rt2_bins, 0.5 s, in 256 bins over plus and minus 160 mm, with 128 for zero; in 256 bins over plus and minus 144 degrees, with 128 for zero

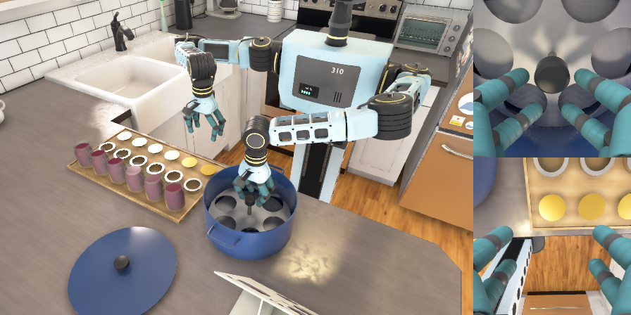R 362 -297 192, 0 0 -100, -4 -100 0, 72, tips 19 -43 131, 19 45 131, -19 45 131, -19 -45 131. L 469 -67 103, 0 0 -100, -5 -100 0, 40, tips 18 27 131, 19 -28 131, -19 -17 128, -19 17 128. Base. Camera 1036 180 754, -68 -36 -64, -48 88 1

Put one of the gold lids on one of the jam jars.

0 128 128 128 128 128 128 148 128 135 127 128 119 127 128 119 127 128 137 127 128 128 128 128 128 128 169 128 127 128 128 130 128 128 125 129 128 131 129 128 128 128
